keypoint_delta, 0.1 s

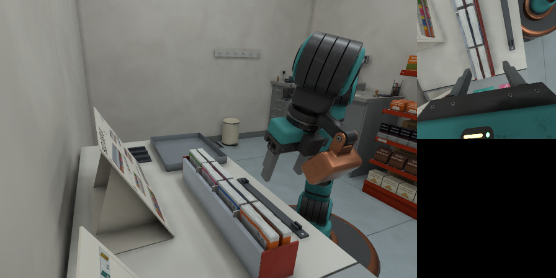R 161 226 469, -9 95 30, 93 -3 37, 70. Base. Camera 455, 1 33 94, 100 -3 0

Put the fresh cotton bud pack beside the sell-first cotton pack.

done
